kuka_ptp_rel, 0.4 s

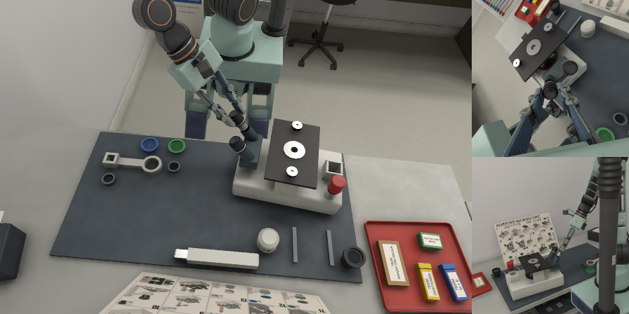R joints 37 5 15 130 38 61 -98, 360 33 215, 7 57 -82, 81 -51 -28, 30. Torso joints 358. Base. Camera 862 56 767, -56 -1 -83, -9 99 5

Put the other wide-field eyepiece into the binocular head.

PTP_REL {A1 -0.55, A2 0.86, A3 0.40, A4 0.67, A5 0.65, A6 -1.71, A7 -0.32}
GRIP(25.8)
